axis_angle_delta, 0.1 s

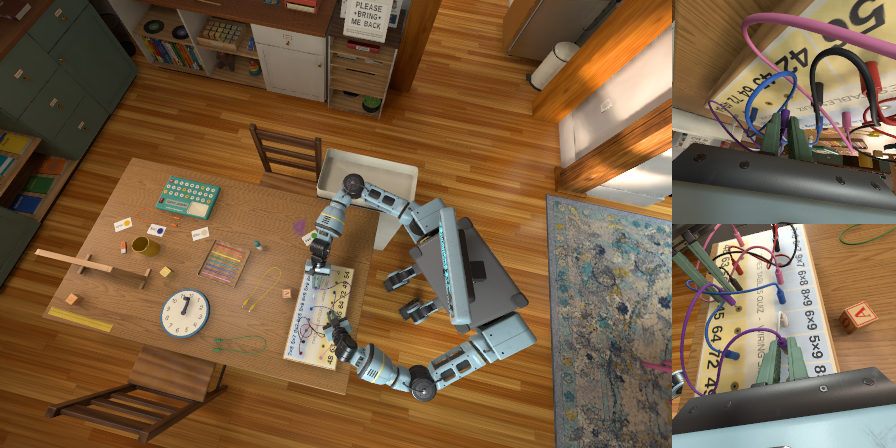R 585 -253 88, 40 57 -72, 82 -58 1, 11. L 581 -108 92, -6 -69 -72, 100 -8 0, 12. Base. Camera 627 -71 1417, -19 -29 -94, -89 46 4

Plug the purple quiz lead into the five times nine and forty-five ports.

right position: 0.0 -0.1 -0.7; rotation: 0.35 0.12 -0.93 0.1; gripper: 0.0
left position: 0.0 0.0 -0.7; gripper: 0.0
base: 0.0 0.0 0.0
